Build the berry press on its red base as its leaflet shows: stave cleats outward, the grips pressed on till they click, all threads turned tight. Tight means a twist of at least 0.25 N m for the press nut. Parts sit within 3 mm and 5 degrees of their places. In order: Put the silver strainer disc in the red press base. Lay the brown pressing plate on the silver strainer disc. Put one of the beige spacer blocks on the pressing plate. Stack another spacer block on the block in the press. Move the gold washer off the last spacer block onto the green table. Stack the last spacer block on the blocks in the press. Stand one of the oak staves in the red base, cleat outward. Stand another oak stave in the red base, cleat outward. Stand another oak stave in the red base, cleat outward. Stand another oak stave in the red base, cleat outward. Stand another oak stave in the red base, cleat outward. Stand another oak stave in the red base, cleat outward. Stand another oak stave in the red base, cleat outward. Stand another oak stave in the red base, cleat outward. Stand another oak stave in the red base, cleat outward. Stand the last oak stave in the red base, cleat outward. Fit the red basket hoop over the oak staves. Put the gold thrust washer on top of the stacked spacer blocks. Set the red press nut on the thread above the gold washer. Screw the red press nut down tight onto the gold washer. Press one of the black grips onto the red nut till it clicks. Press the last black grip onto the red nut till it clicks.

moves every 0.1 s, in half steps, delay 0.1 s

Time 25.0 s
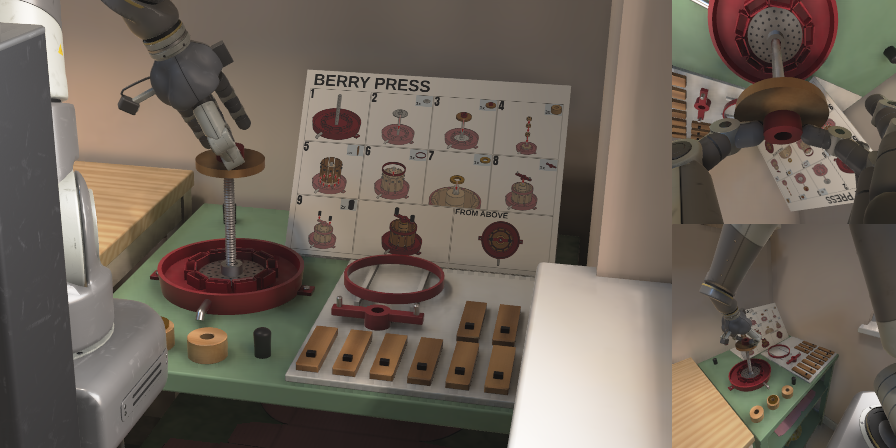C522 R461627627543589518481490598035t500469658i530594676m500527660r470594676e415514532

R499500497
hold
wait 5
Ri500506497m500493498r500506497
hold
Ri500506497r500506497
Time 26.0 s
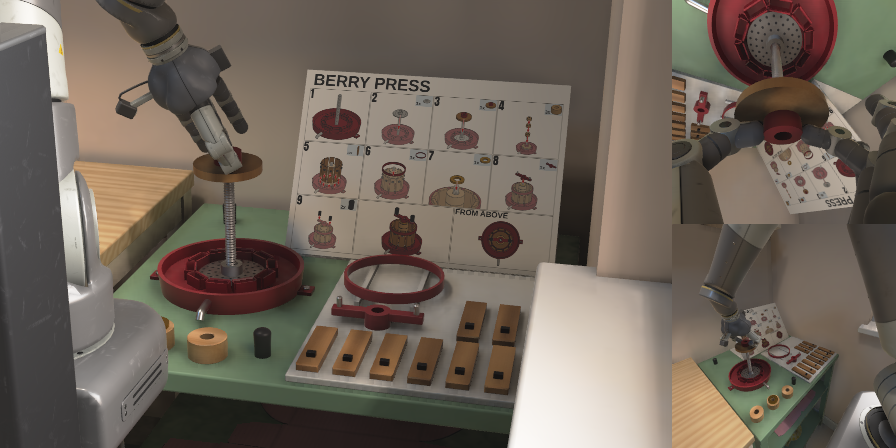C522 R461627627542589518480490598035t500469658i530597675m500527660r470597675e416514531

Ri500506497r500506497
Ri500506497r500506497
Ri500506497r500506497
Ri500505497r500505497
Ri500505497r500505497
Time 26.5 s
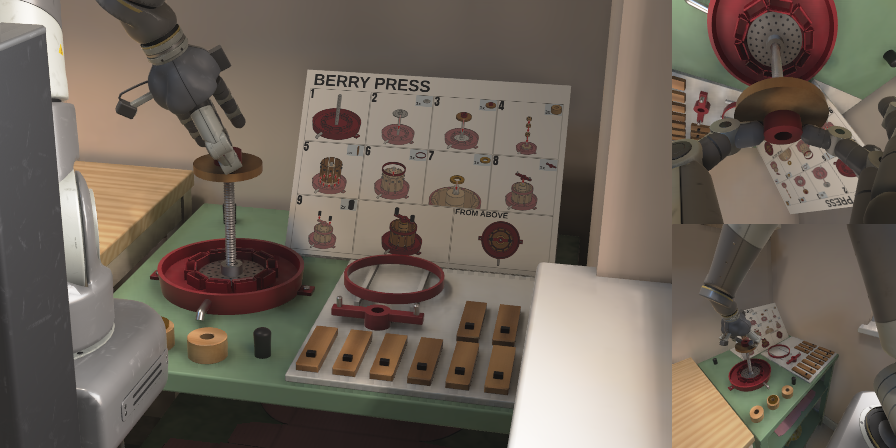C522 R461627627542589518480490598035t500469658i530608669m500527660r470608669e416514531

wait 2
R501508498497500501500i500512491r500512491
R504516498496500500500
R503524499i500510493r500510493
R500532500498500499500i500505496r500505496
R498552499i500504497r500504497
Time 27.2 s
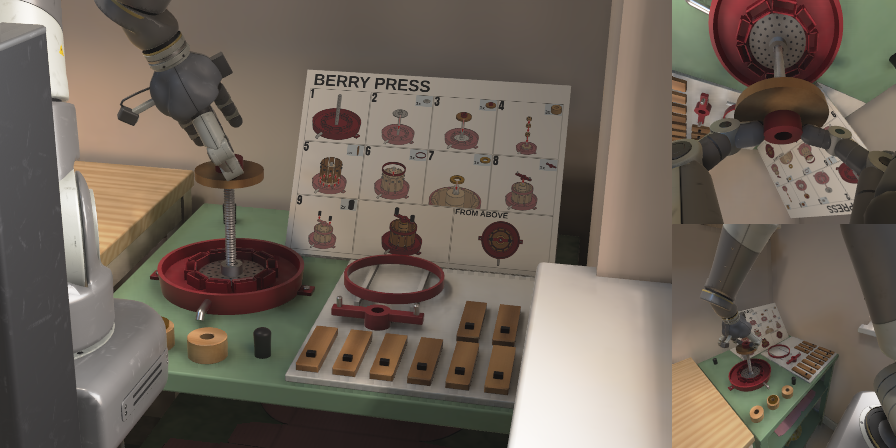C522 R462631627543589516480492598035t500469658i530622659m500527660r470622659e415516535

R500572500i500504497r500504497
R500580500
R500580500
R500580500
R500576500
